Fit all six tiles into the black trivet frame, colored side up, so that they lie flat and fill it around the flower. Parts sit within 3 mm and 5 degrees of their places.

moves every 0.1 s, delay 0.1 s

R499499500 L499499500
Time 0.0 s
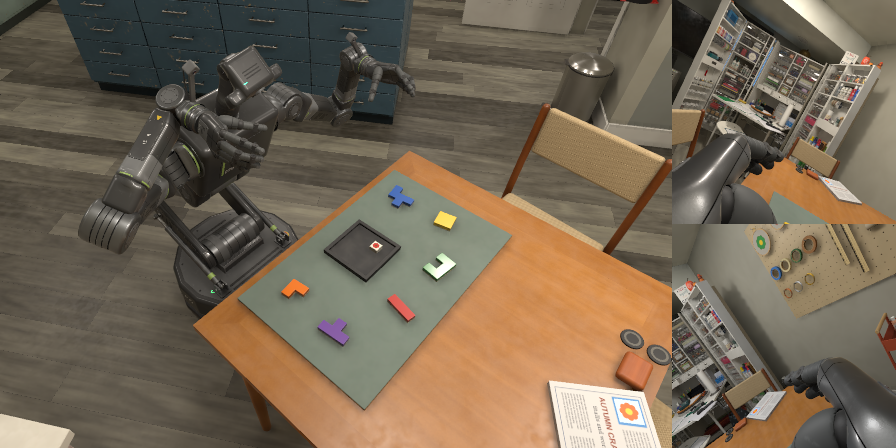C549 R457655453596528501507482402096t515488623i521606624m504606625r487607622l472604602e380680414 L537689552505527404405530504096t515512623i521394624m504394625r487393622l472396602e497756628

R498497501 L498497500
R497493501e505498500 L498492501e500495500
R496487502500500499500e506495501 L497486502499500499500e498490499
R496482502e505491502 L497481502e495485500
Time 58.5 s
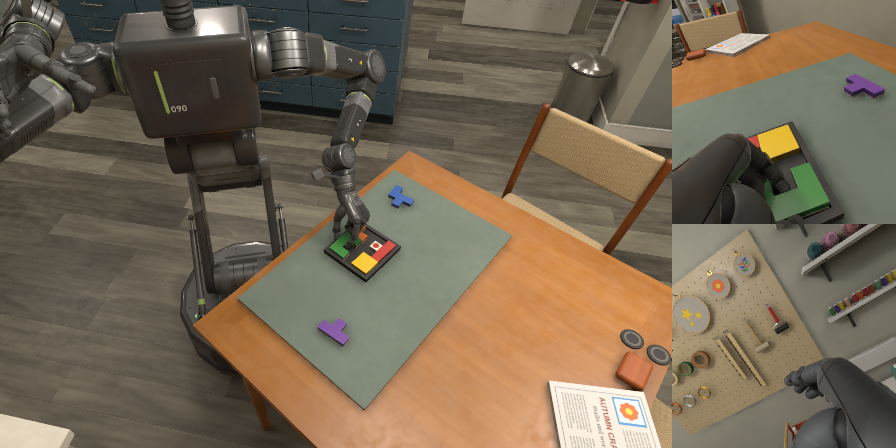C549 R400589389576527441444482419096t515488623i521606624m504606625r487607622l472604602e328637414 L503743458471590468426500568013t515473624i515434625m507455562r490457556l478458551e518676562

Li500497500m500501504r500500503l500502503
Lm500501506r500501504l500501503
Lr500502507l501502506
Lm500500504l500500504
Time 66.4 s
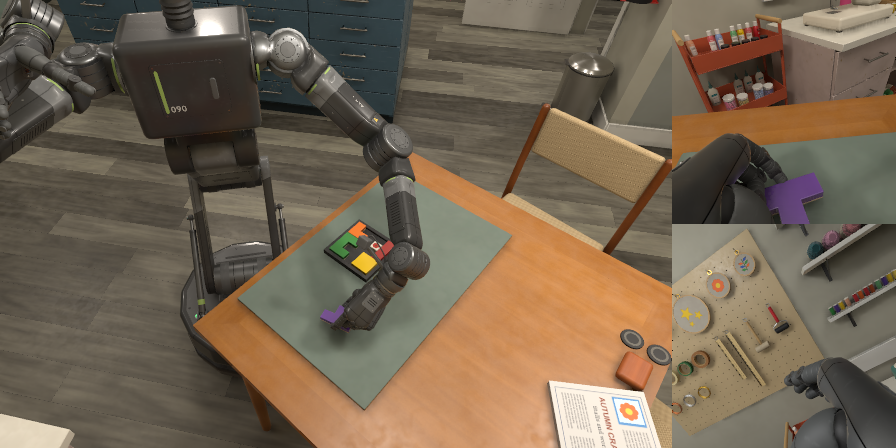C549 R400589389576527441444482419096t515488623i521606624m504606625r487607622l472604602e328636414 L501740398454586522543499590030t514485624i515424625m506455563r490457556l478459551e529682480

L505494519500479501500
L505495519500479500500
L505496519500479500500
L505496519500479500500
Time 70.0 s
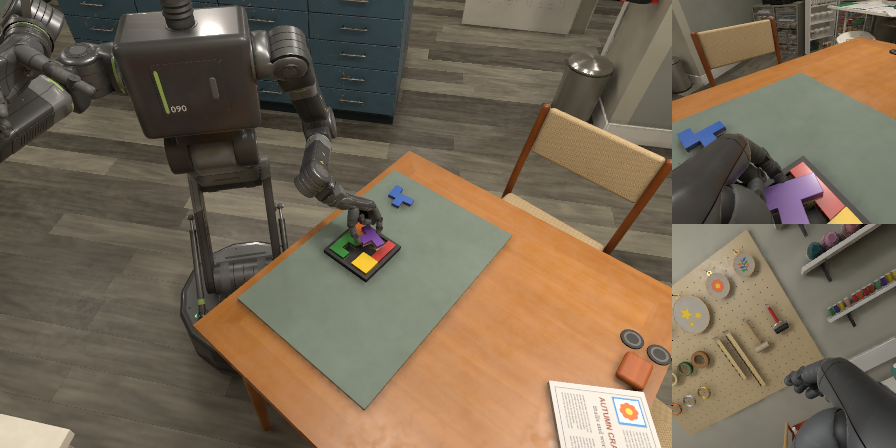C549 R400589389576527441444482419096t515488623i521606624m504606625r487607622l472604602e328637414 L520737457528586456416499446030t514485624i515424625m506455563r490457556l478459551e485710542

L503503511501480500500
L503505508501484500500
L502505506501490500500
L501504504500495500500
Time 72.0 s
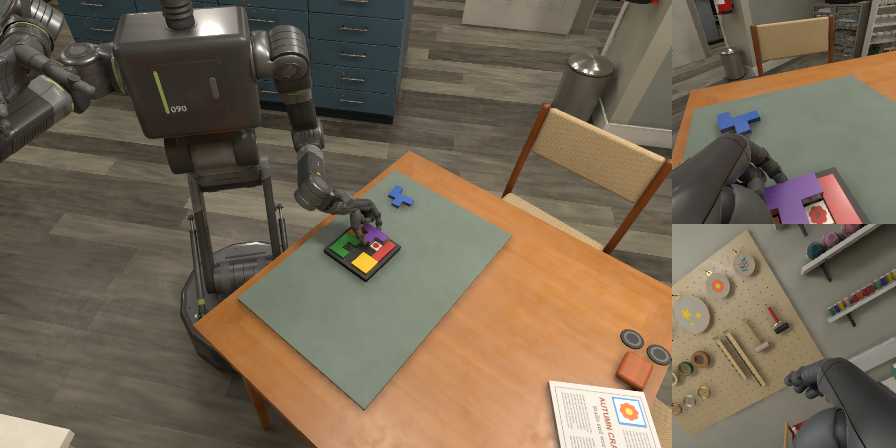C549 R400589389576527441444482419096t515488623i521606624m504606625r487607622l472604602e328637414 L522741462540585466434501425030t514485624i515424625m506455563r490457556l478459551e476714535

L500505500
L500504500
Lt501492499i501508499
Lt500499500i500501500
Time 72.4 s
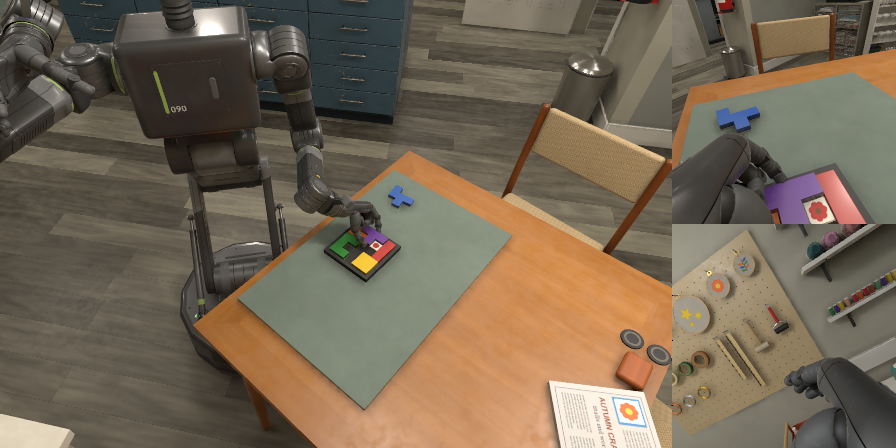C549 R400589389576527441444482419096t515488623i521606624m504606625r487607622l472604602e328637414 L522743462540585466434501425030t514485624i515424625m506455563r490457556l478459551e476714535

L500500500t500501500i500499500
Lt500501500i500498500
Lt500502500i500498500
Lt500503500i500498500
Li500496500m500501502r500501502l500501501
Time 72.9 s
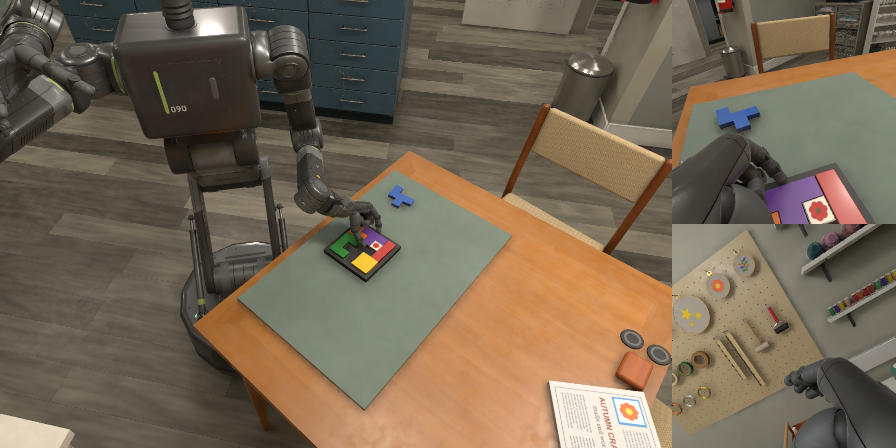C549 R400589389576527441444482419096t515488623i521606624m504606625r487607622l472604602e328637414 L522743462540585466434501425033t514487624i515422625m506455563r490457556l478459551e475714535

Lt500501500m500501506r500502504l500501503
Lt501500500m500502507r500504505l501502507
Lt501499500m500501507r500502506
Lm500500506r500500504l500500503
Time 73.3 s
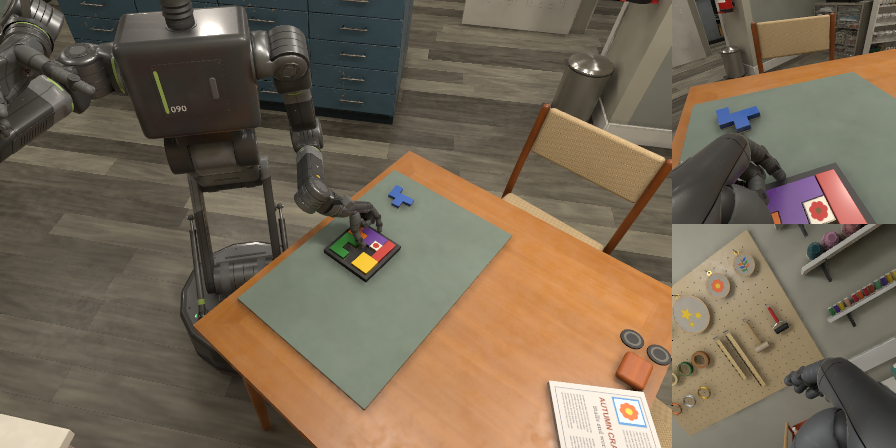C549 R400589389576527441444482419096t515488623i521606624m504606625r487607622l472604602e328637414 L522743462540585466434501425036t514489624i515418625m506457569r490460560l478461555e475714535

Lr500499503l500500502
Lr500500502l500500502
Lm500500501r500500502
Lr500500502
L500499499
L501491500e506499500
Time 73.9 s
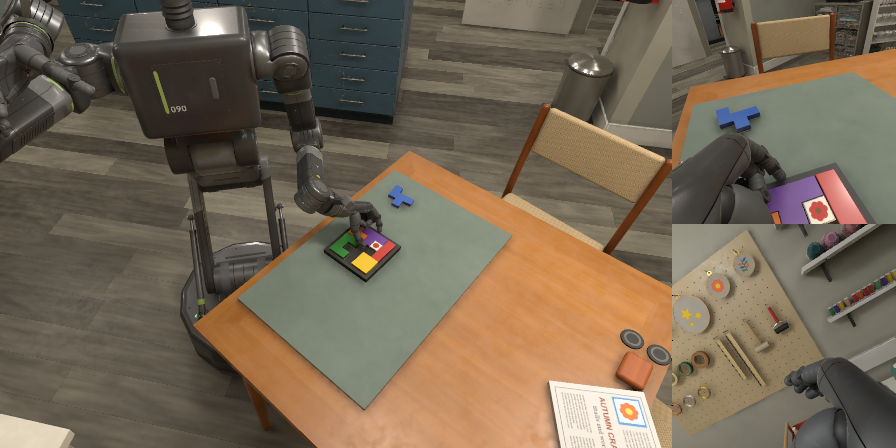C549 R400589389576527441444482419096t515488623i521606624m504606625r487607622l472604602e328637414 L522743462540585466434501425036t515488624i515418625m506456574r490460565l478461559e475714535

L502482502
L507476511
L512477522500498500500t500502500i500498500
L519482535500497500500t500503500i500497500
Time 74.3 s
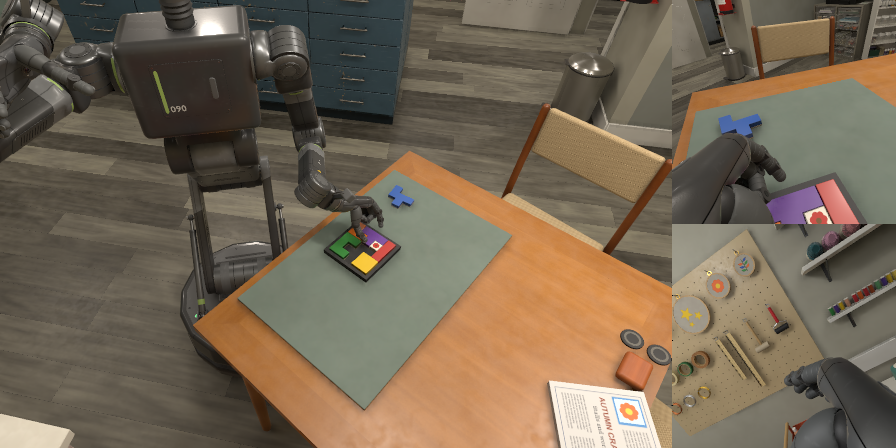C549 R400589389576527441444482419096t515488623i521606624m504606625r487607622l472604602e328637414 L523737463540585466434501425036t515488624i515418625m506456574r490459566l478461559e478713536

L524488542500496500500e505484535
L525495545500496500500e504481538
L525499545500495501500e500479537
L523502542500495501500e497479534
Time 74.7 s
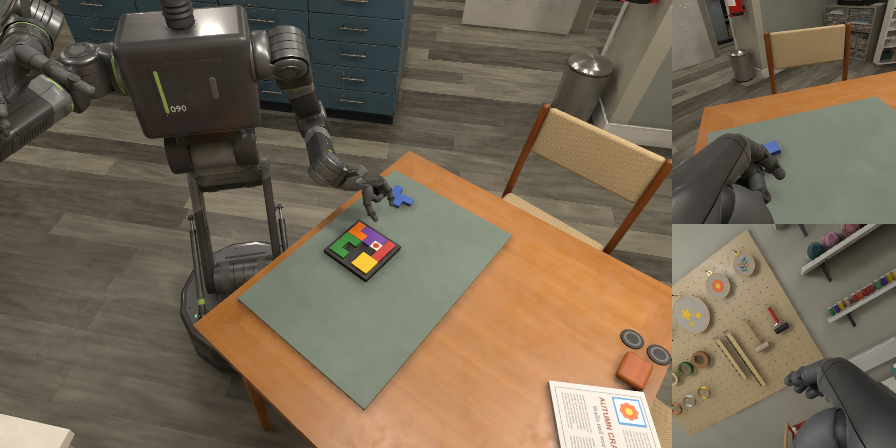C549 R400589389576527441444482419096t515488623i521606624m504606625r487607622l472604602e328637414 L532732479541585468438501422040t515491624i514416625m506456574r490459566l478461559e479708549

L521504538500496500500e496480529
L518507532500497500500e495484524
L515508527500497500500e496486519
L512510521500497500500e502486515
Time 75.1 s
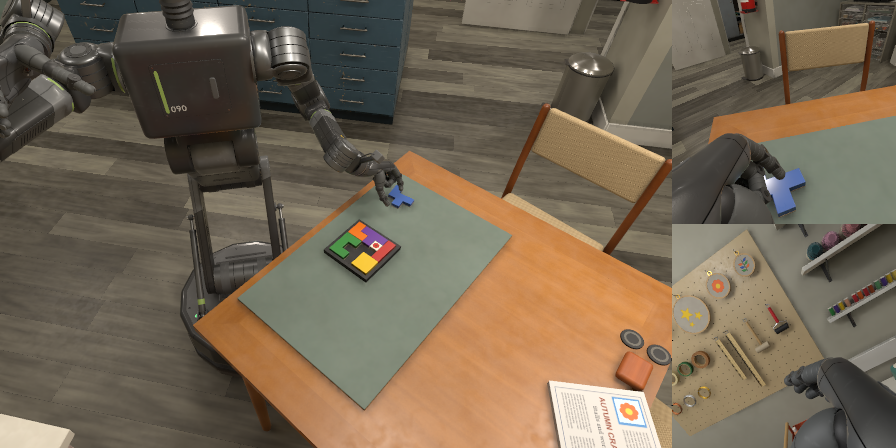C549 R400589389576527441444482419096t515488623i521606624m504606625r487607622l472604602e328637414 L540734494542585470442500419040t515491624i514416625m506456574r490459566l478461559e478700561

L509512516e503489511
L505511509501499500500e501494506
L502510504e499499502
hold
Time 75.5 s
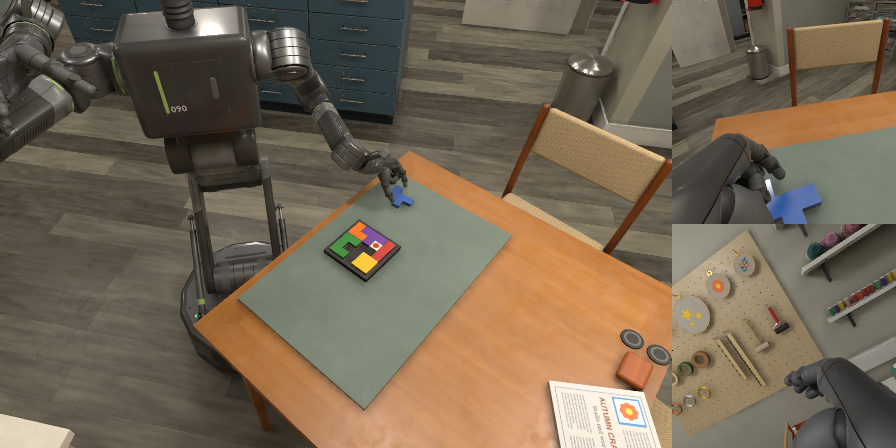C549 R400589390576527441444482419096t515488623i521606624m504606625r487607622l472604602e328637414 L544739502543586471444500417040t515491624i514416625m506456574r490459566l478461559e478696566

hold
L500499499
hold
L500500499
L500502499
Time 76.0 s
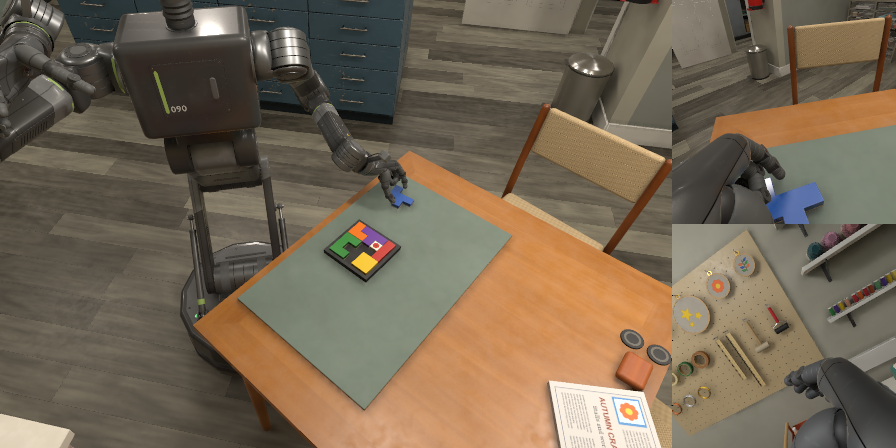C549 R400589389576527441444482419096t515488623i521606624m504606625r487607622l472604602e328637414 L544740502543586471444500417040t515491624i514416625m506456574r490459566l478461559e478696566

L500508499
L501512498
L501513498
L501509498t500499500
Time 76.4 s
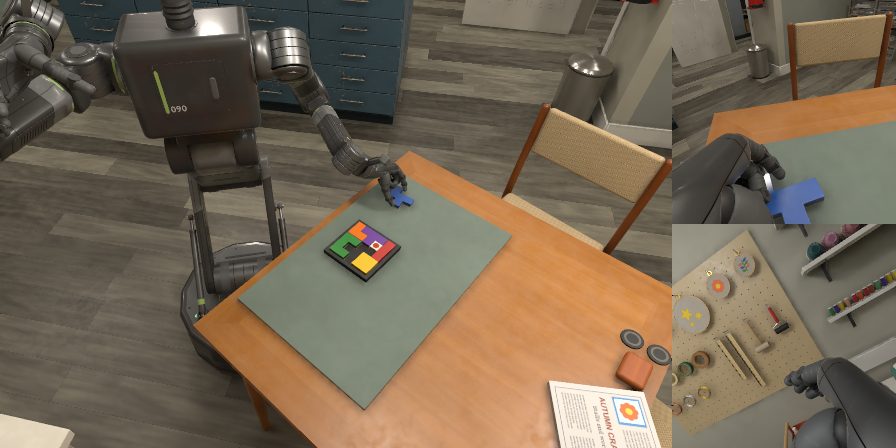C549 R400589390576527441444482419096t515488623i521606624m504606625r487607622l472604602e328637414 L544744502543586471444500417040t515491624i514416625m506456574r490459566l478461559e477696565

L500507499t501494500i501505500m500500499r500500499
L500504499t500498500i500501500m500500501r500500501
Lt500497500i500502500m500500501r500501500
Lt500501500m500500501r500500501
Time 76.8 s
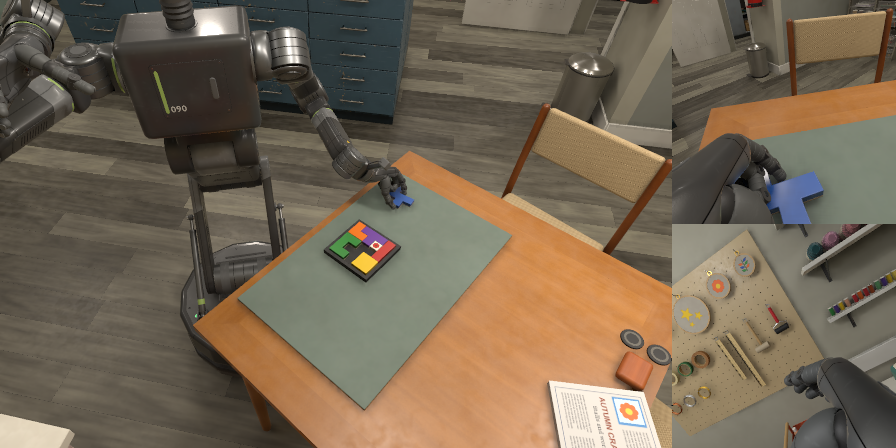C549 R400589389576527441444482419096t515488623i521606624m504606625r487607622l472604602e328637414 L544746502543586471444500417035t515488624i515418626m506456574r490460566l478461559e477697564

Lt500499500i500502500
Lt500496500i500505500
hold
Lt500496500i500505500
Lt499500500i501501500
Lt500495499i501506499m500500499r500500499
Lt500490499i501510499m500500497r500500497l501500497
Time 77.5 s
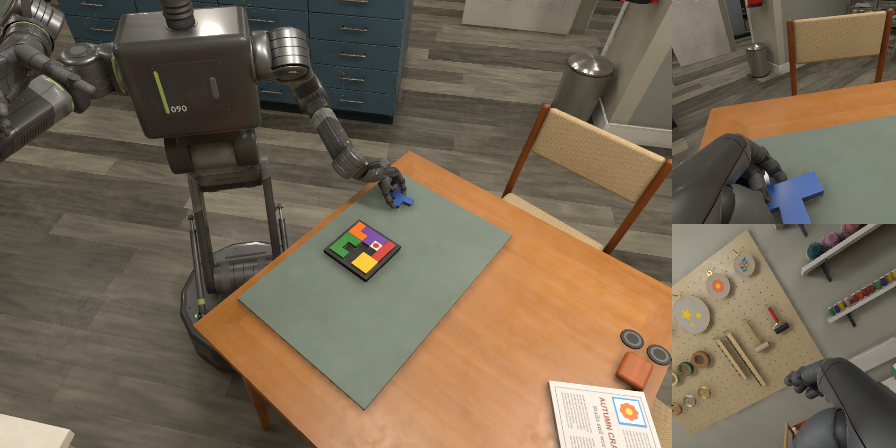C549 R400589389576527441444482419096t515488623i521606624m504606625r487607622l472604602e328637414 L544746502543586472444500417031t515486625i515422626m506456575r490460566l478461559e477697564

Lt501487498i501513498
L500499499m500500497r500500497
L499492498t501486498i501513498m500500497r500500497l501500498e503498501
L498484496m500500497r500500497l501500498e505497502
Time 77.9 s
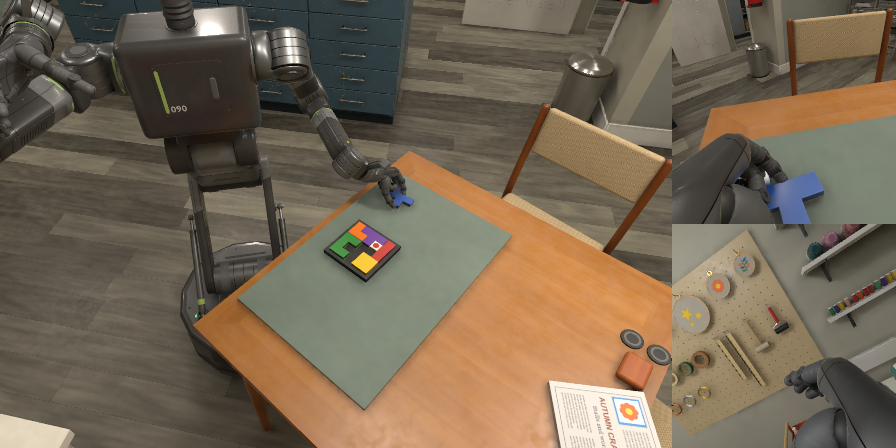C549 R400589389576527441444482419096t515488623i521606624m504606625r487607622l472604602e328637414 L544746502543586472444500417029t515484624i515423625m506456571r490460563l479461557e477697564

L494480490500506500500m500500497r500500497l500500498
L491482485500514500500m500500497r500500497l500500498
L488486481500519500500
L486489480500521500500m500500497r500499497l500499498e511483514
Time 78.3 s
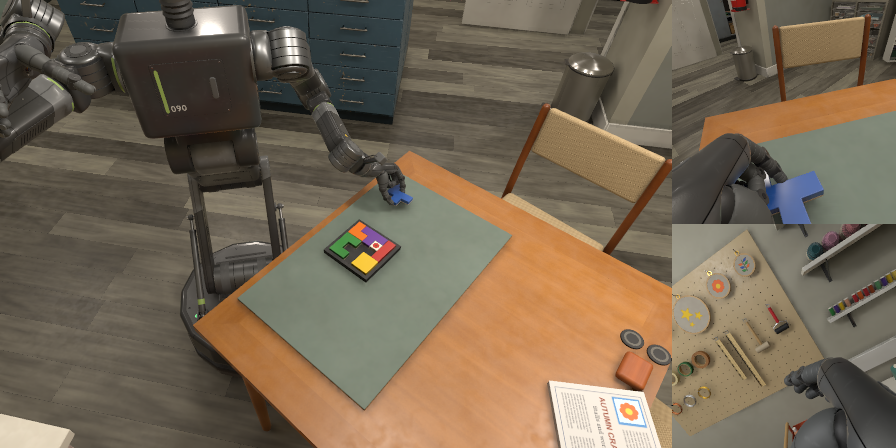C549 R400589389576527441444482419096t515488623i521606624m504606625r487607622l472604602e328637414 L542740497539586467435500424029t515484624i515423625m506456567r490460560l479461554e479695567

L486492479500521500500e513484513
L487494479500520500500m500500497l500499498e515484512
L487496479500520500500
L486496479500521500500m500499498r499499499l500499499
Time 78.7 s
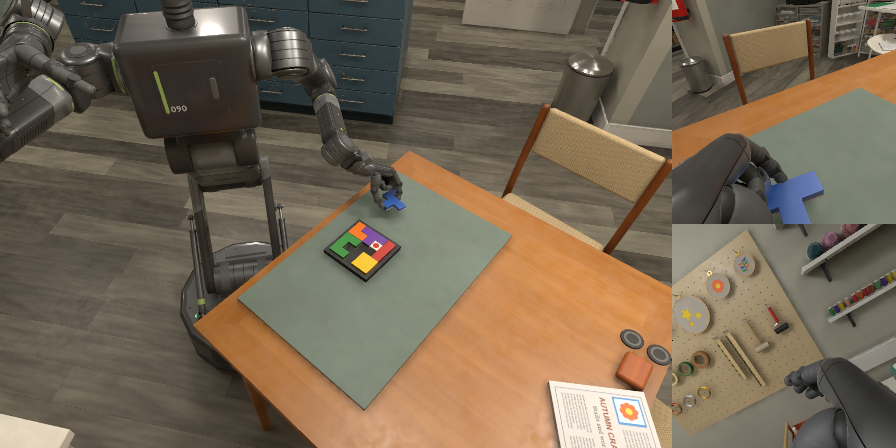C549 R400589390576527441444482419096t515488623i521606624m504606625r487607622l472604602e328637414 L536737489529586457417500445029t515484624i515423625m506456564r491459557l479460552e483689571

L486497479500521500500
L487497479500521500500e519485505
L487498479500520500500r500498499l500499500e522486503
L487498479500520500500e523486501
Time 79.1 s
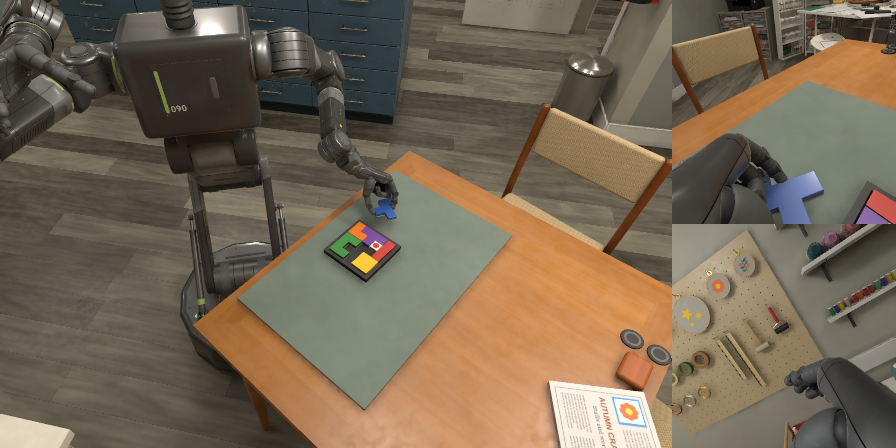C549 R400589390576527441444482419096t515488623i521606624m504606625r487607622l472604602e328637414 L530736481515586451404501471030t515484624i515423625m506455563r490458557l478459551e490683574

L487498478499520500500e524487499
L487498479500520500500
L487499479500521500500
L487499479500521500500
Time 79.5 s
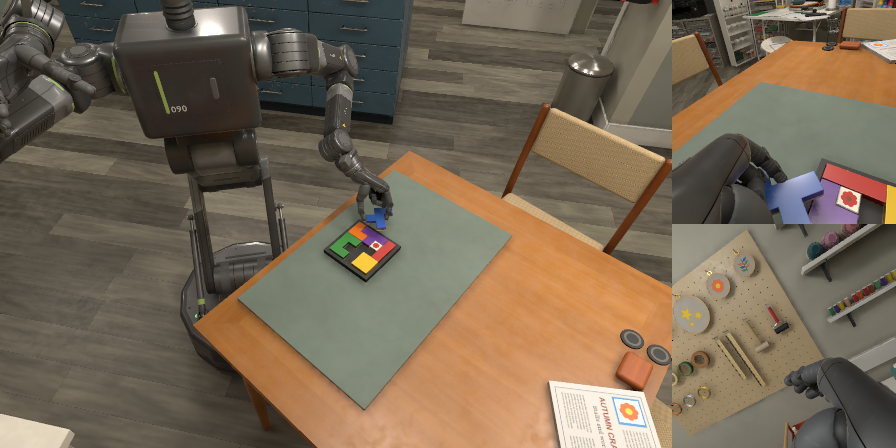C549 R400589389576527441444482419096t515488623i521606624m504606625r487607622l472604602e328637414 L524736473502586449400501498030t515484624i515423625m506455563r490457556l478458551e499678574

L487500478500521500500
L487500478500520501500e531487488
L487500479500520500500e533486485
L487500479500521500500
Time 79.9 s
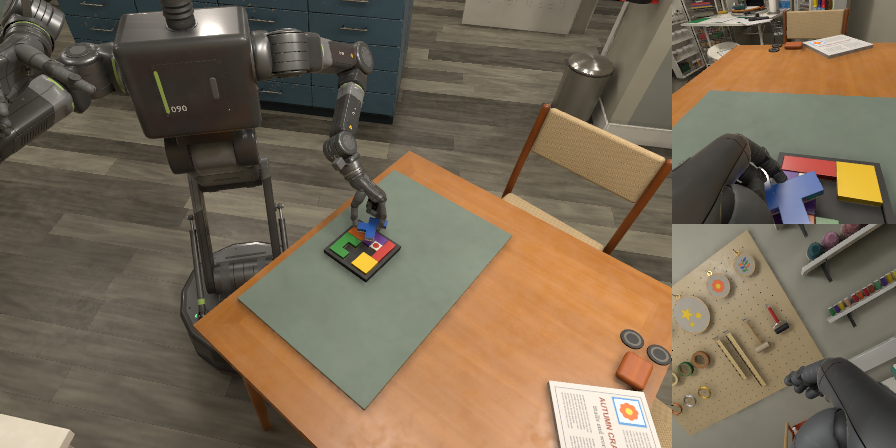C549 R400589390576527441444482419096t515488623i521606624m504606625r487607622l472604602e328637414 L519736464487586450403500526030t515484624i515423625m506455563r490457556l478458551e510674570

L487501479500521500500
L488502479500520500500
L489503481500520500500
L490504482500519500500
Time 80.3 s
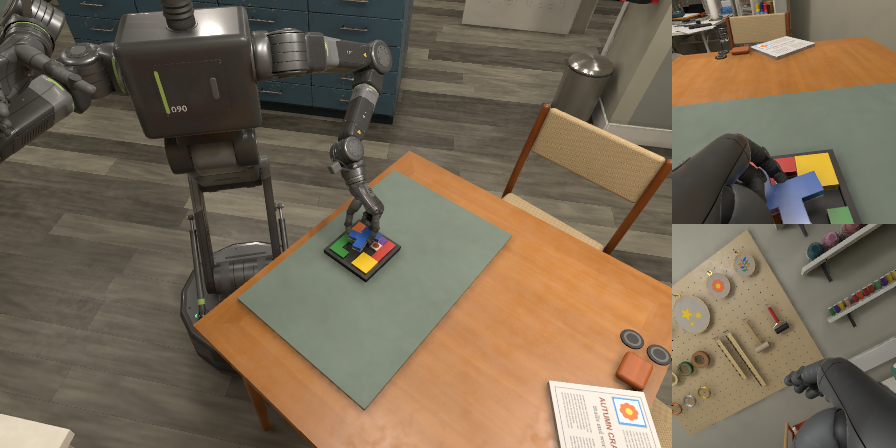C549 R400589389576527441444482419096t515488623i521606624m504606625r487607622l472604602e328637414 L513737456474586456415500552030t515484624i515423625m506455563r490457556l478458551e522669563

L492505486500514500500
L495505491500509500500
L497503496
hold
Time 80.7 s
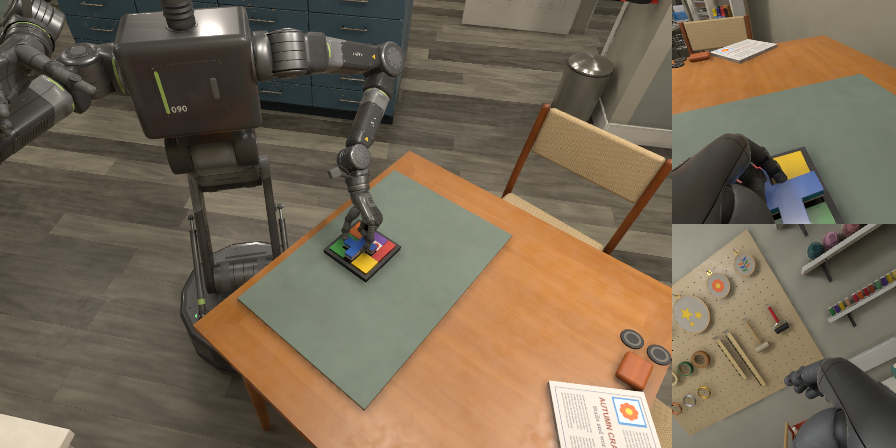C549 R400589389576528441444482419096t515488623i521606624m504606625r487607622l472604602e328637414 L510739452466586461425500566030t515484624i515423625m506455563r490457556l478458551e530667556

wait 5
L499499499
hold
hold
hold
L499499499502500499500
L498499498505500496500e509497488
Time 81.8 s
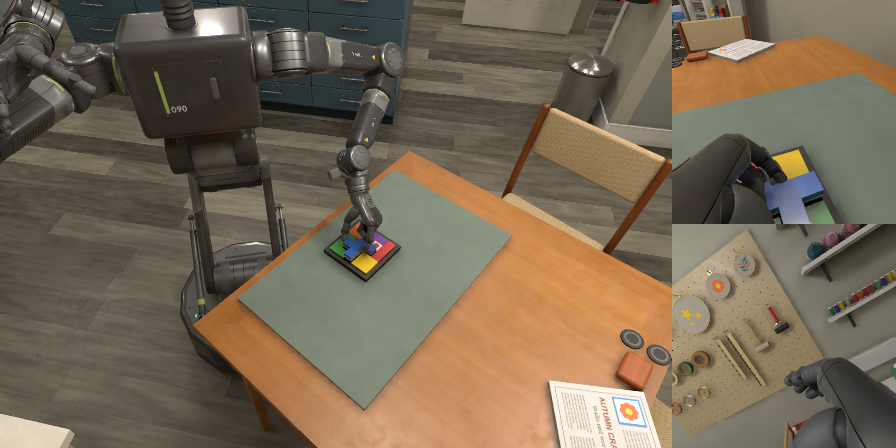C549 R400589389576527441444482419096t515488623i521606624m504606625r487607622l472604602e328637414 L510740452466586461425500566030t515484624i515423625m506455563r490457556l478458551e530667555

L498499497506500494500
L498499497506500494500
L499501498504500496500
L499502499
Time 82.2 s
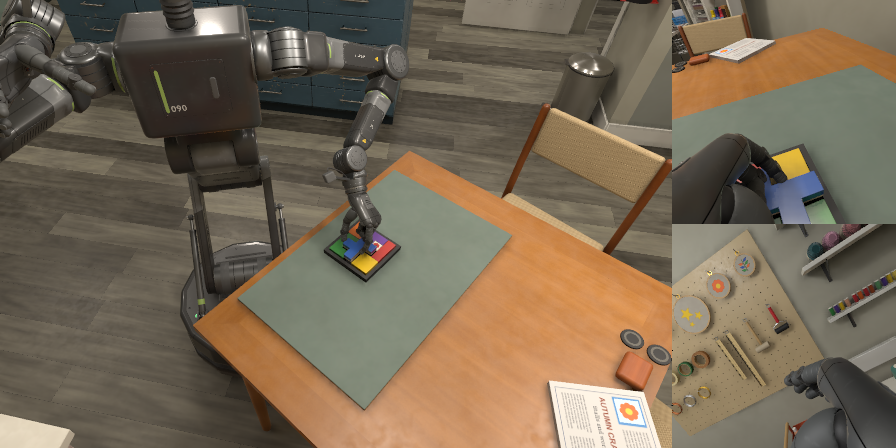C549 R400589389576527441444482419096t515488623i521606624m504606625r487607622l472604602e328637414 L510740451472590467425500566030t515484624i515423625m506455563r490457556l478458551e533667551

L499503500
L499503500
hold
hold
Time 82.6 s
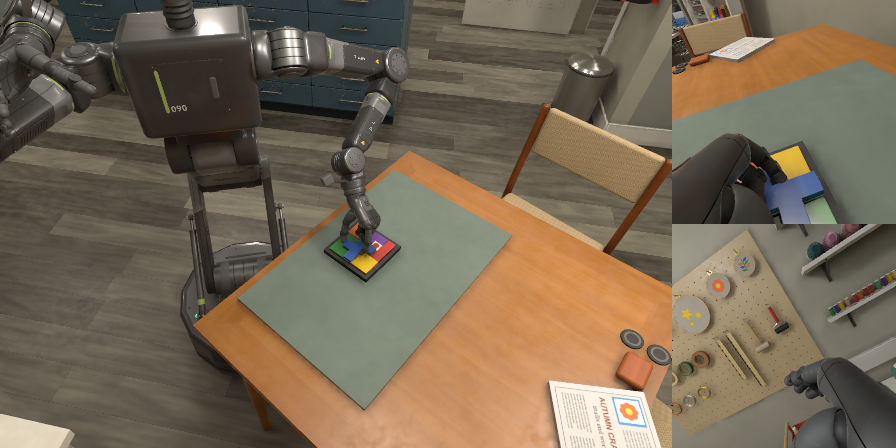C549 R400589389576527441444482419096t515488623i521606624m504606625r487607622l472604602e328637414 L510741451473591469425501566030t515484624i515423625m506455563r490457556l478458551e533668550

hold
Lt502486498
hold
hold
hold
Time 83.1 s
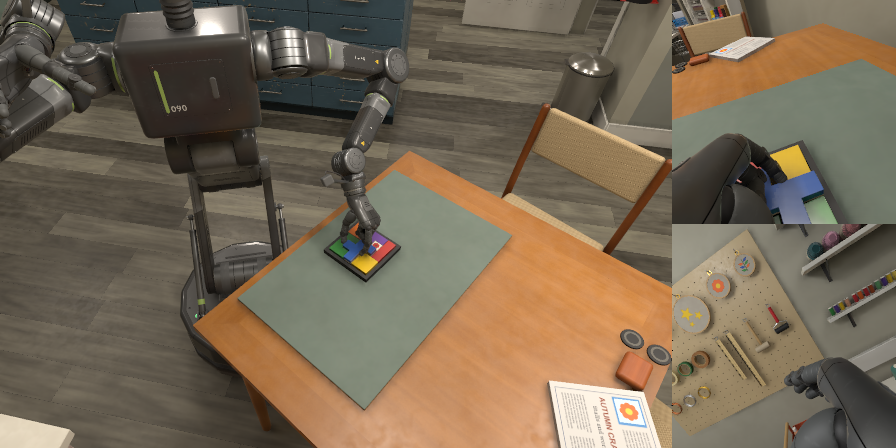C549 R400589389576527441444482419096t515488623i521606624m504606625r487607622l472604602e328637414 L510741451473591469425501566030t516484624i515423625m506455563r490457556l478458551e533668550

hold
L500499499500501500500
hold
hold
hold
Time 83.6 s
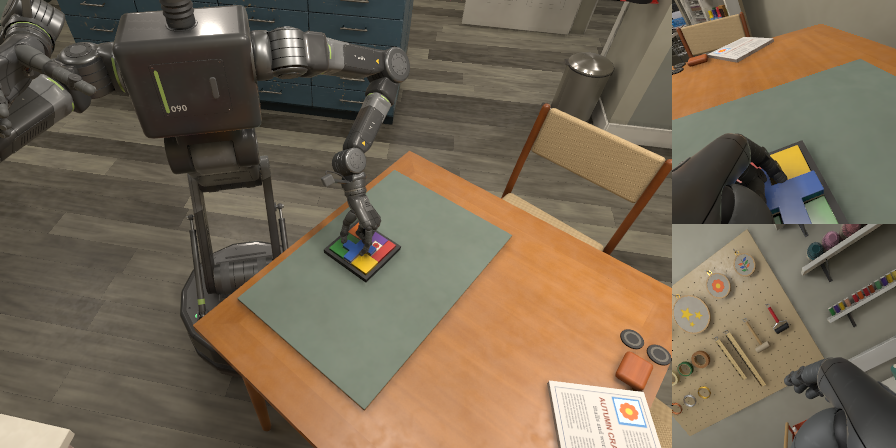C549 R400589389576527441444482419096t515488623i521606624m504606625r487607622l472604602e328637414 L510741451473591469426501567030t516484624i515423625m506455563r490457556l478458551e533668550

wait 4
Lt501493499i501508499
Lt500499500i500501500
Lt500501500i500499500
Lt500501500i500498500
Lt500502500i500498500
L499500500t500502500i500497500
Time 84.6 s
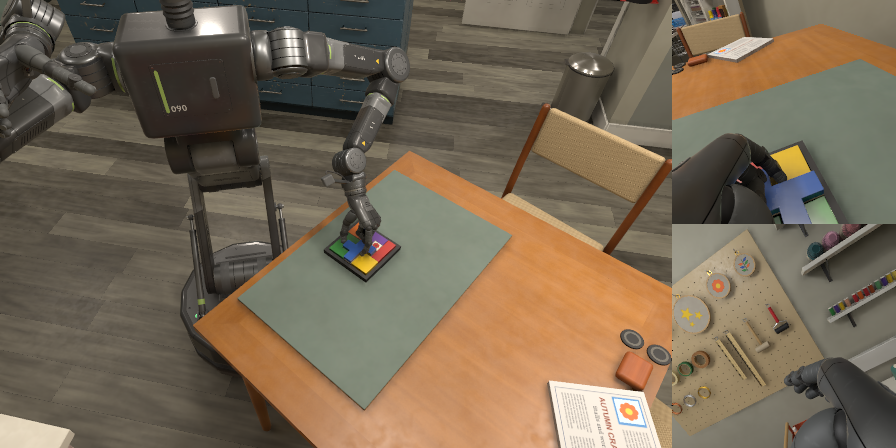C549 R400589389576527441444482419096t515488623i521606624m504606625r487607622l472604602e328637414 L510741451473591469426501567032t516486624i515421625m506455563r490457556l478458551e533667550

Lt500502500m500500501r500501501l500500501
Lm500501505r500502503l501502503
Lm500502507r500504505l501503504
Lm500501507l501502505
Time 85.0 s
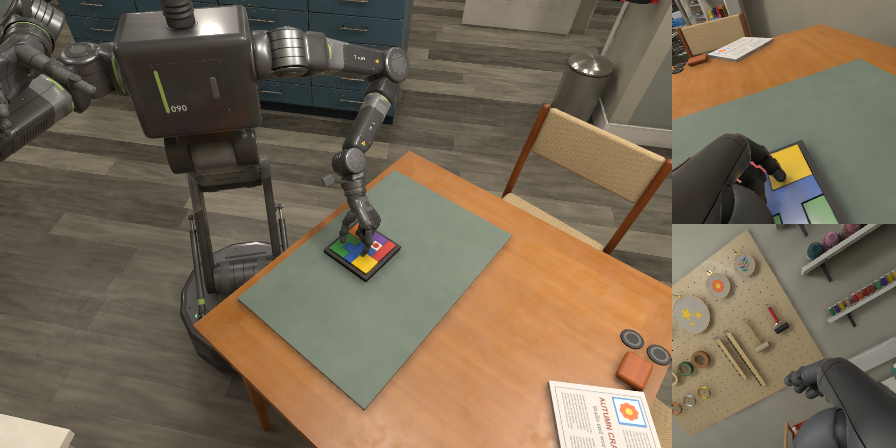C549 R400589389576527441444482419096t515488623i521606624m504606625r487607622l472604602e328637414 L510741451473591469426501567035t516488624i515419625m506456564r490458557l478458552e533668550

hold
Lt499500500r500500502
Ll500500501
L500498499r500499501
L500491499r500499501
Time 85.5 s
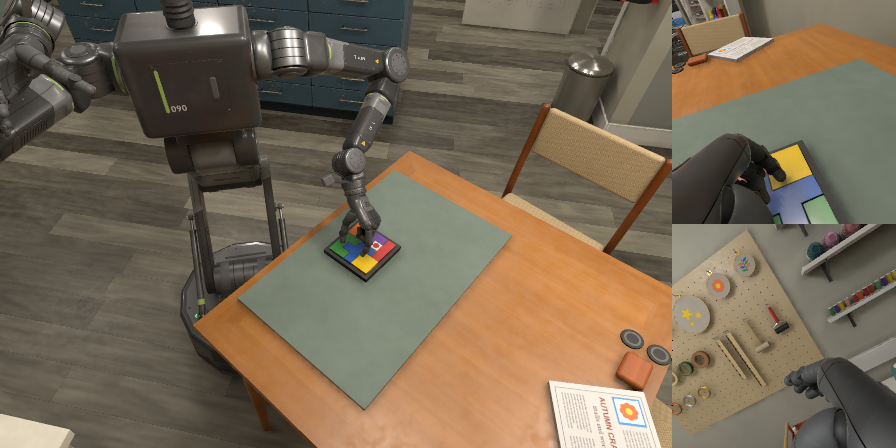C549 R400589389576527441444482419096t515488623i521606624m504606625r487607622l472604602e328637414 L510741451473591469426501567035t516488624i515419625m506457571r490461562l479460557e533668550

L501482500500501500500m500500501r500499501l500500501e510482497
L505473502500502501500m500500502r500500502e511472501
L510469505499504502500t500502500i500498500m500500502r500500502l500500502e504469513
L516471508498506503500t500508500i500492500m500500502r500500502e491476527
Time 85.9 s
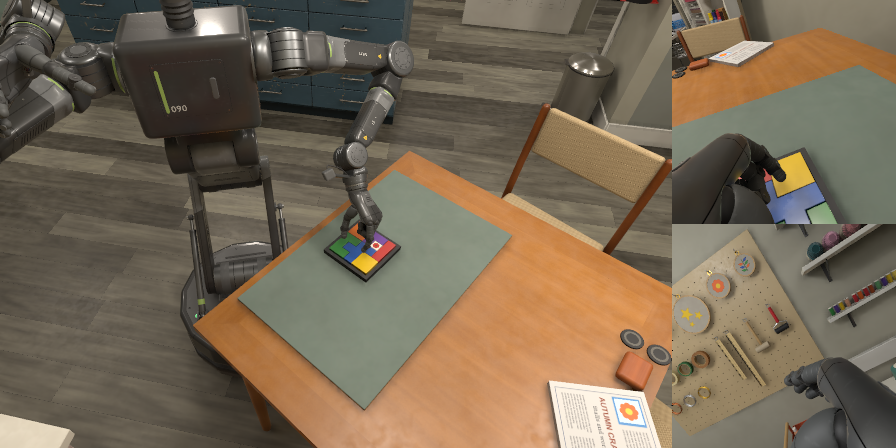C549 R400589389576527441444482419096t515488623i521606624m504606625r487607622l472604602e328637414 L511736452472591469427500568035t515488624i515419625m506457572r490460563l478461558e536661550

L521475510497508503500t500512500i500488500r500500502e474495538
L524477511497508503500e465509540
L525478511496508503500l501500500e466513532
L525481511496508504500e474509523
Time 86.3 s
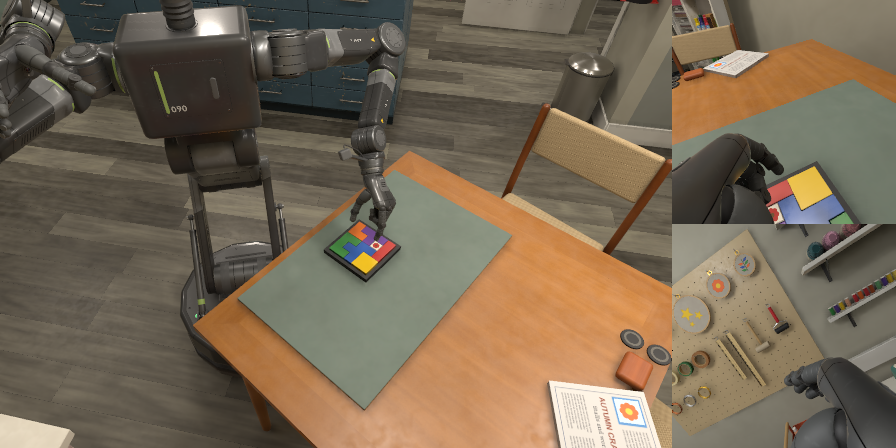C549 R400589389576527441444482419096t515488623i521606624m504606625r487607622l472604602e328637414 L518725456465589469433499574051t515498624i515408625m506457574r490460566l478461559e528657563

L525483511496509504500e481506515
L526483511497509504500e487504511
L526483511497508504500e489507507
L523485510498507503500e491513502
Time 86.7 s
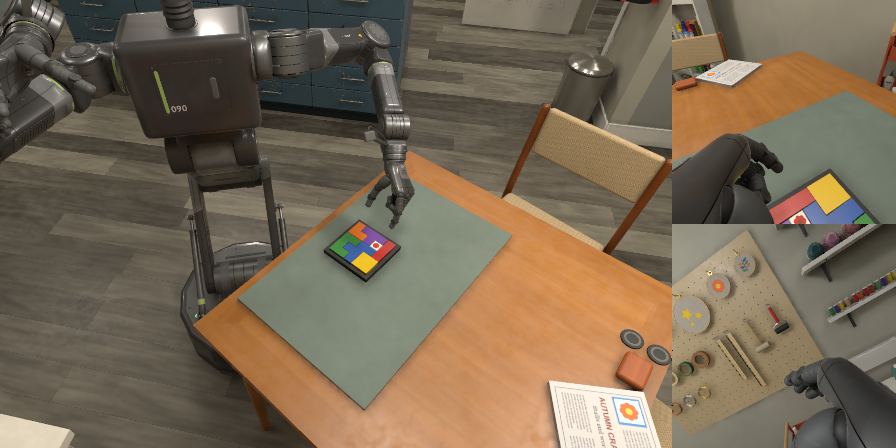C549 R400589390576527441444482419096t515488623i521606624m504606625r487607622l472604602e328637414 L528718461457585470442500581053t515500624i515406625m506457574r490460566l479461559e519660570

L520486509498506503500e491517500
L516488507499504502500e493516498
L513491506e495512498
L507495503500501501500
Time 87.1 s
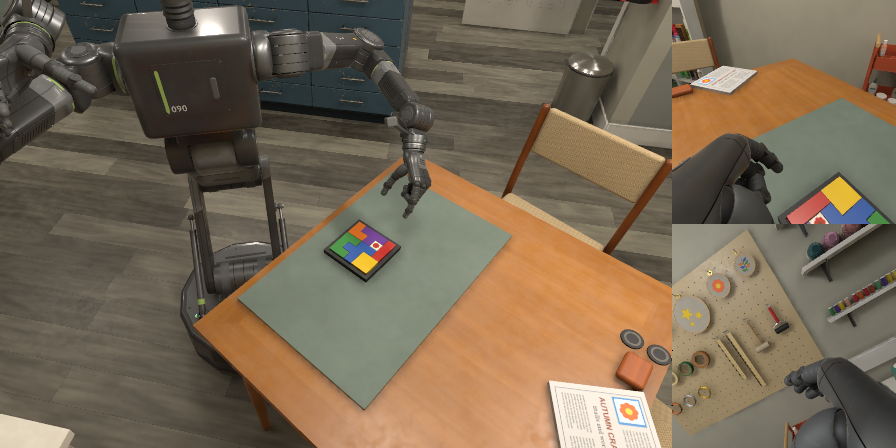C549 R400589390576527441444482419096t515488623i521606624m504606625r487607622l472604602e328637414 L537713465451582471448500586053t515500624i515406625m506457574r490460566l479461559e516666570

hold
L500499499500501500500
L499499499
hold
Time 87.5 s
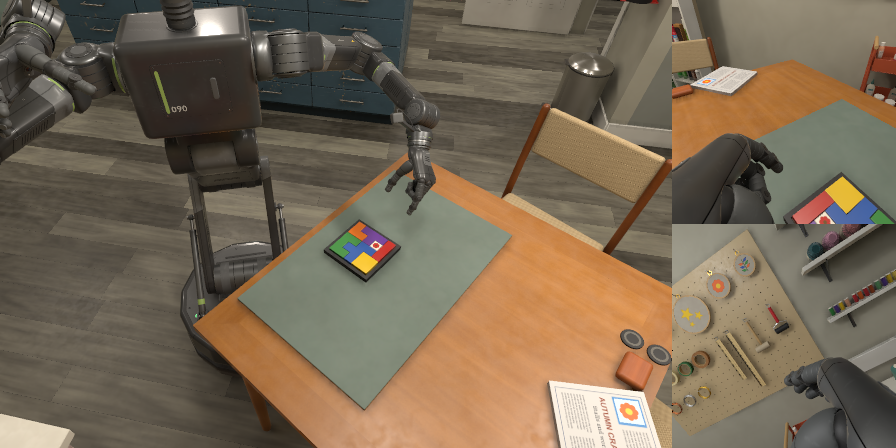C549 R400589389576527441444482419096t515488623i521606624m504606625r487607622l472604602e328637414 L539712466450582471449500586053t515500624i515406625m506457574r490460566l479461559e516667570

hold
hold
hold
hold
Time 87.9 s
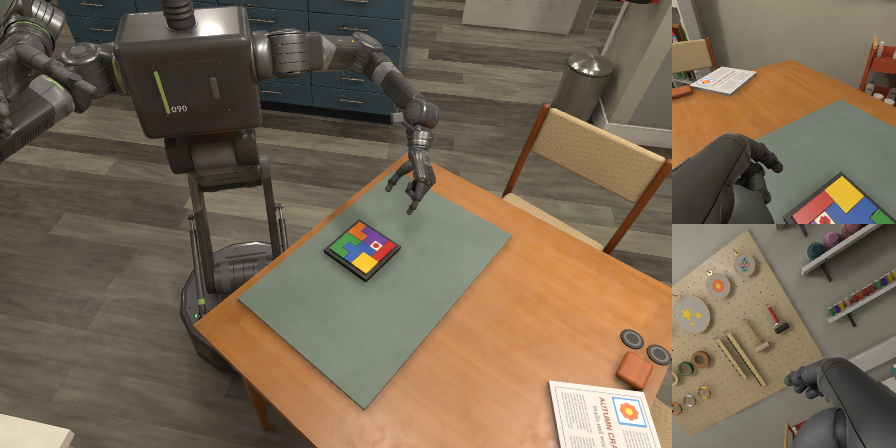C549 R400589389576527441444482419096t515488623i521606624m504606625r487607622l472604602e328637414 L539711466450582471450500586053t515500624i515406625m506457574r490460566l479461559e516667570

hold
hold
hold
hold
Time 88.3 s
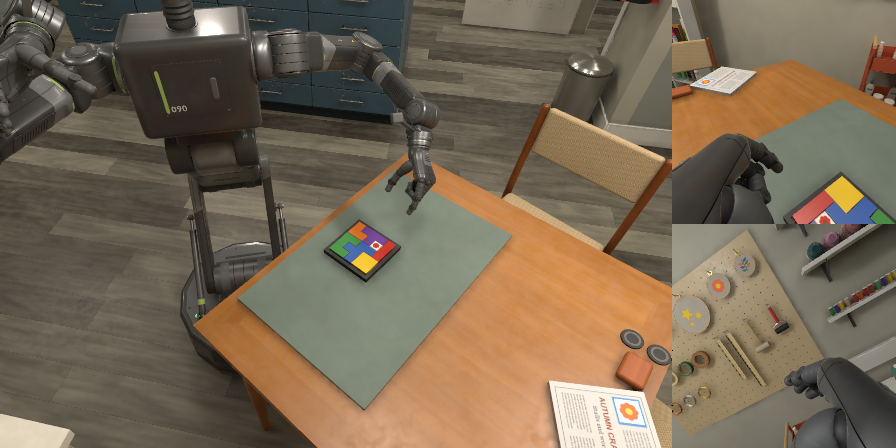C549 R400589389576527441444482419096t515488623i521606624m504606625r487607622l472604602e328637414 L539712466450582471450500586053t515500624i515406625m506457574r490460566l479461559e516667570

done
